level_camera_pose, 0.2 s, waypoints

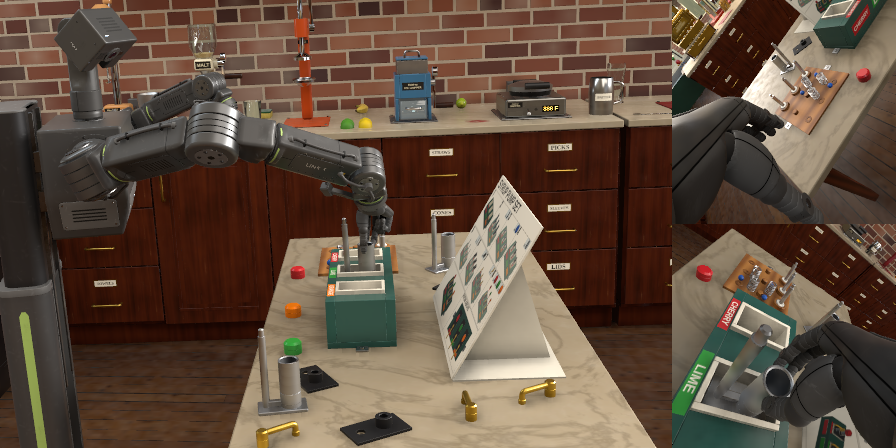R 38 497 1745, -10 99 4, 28 -1 96, 27, tips 13 20 104, 20 60 105, 5 58 105, -9 36 47, -18 35 43. L -253 396 2284, 0 100 0, -92 0 39, 81, tips 13 10 103, 18 -89 104, 3 -90 105, -11 -90 102, -24 -88 86. Base. Camera 1448, -1 25 97, 100 5 0
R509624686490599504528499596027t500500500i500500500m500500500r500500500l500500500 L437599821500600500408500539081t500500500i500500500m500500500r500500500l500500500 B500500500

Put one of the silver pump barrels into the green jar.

R509624686490599504528499596012t502523492i498488497m500489496l501499500
